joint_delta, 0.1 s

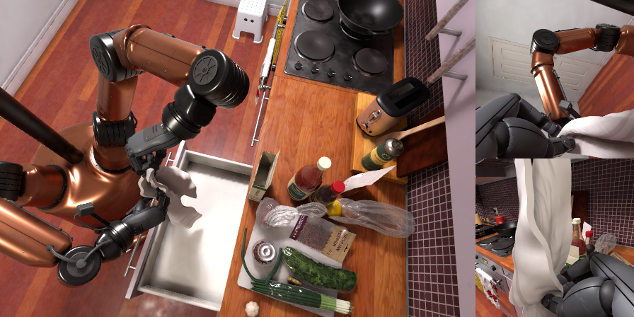R joints -57 35 -32 92 -111 -72 138, 324 206 1196, -71 41 -57, 47 88 4, 0, tips 12 40 102, 17 46 104, 3 44 104, -11 42 102. L joints -11 3 -22 62 41 113 -112, 345 226 1369, 33 -35 -87, 36 90 -23, 0, tips 17 -33 105, 14 -46 106, 5 -38 53, -9 -36 47. Torso joints 95. Camera 549 261 1833, -29 24 -93, 52 85 6

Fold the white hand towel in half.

Rt502508496i500493497m500499499r500500500 L500500500499500500500500t498481492i504521491m500500500r500500500
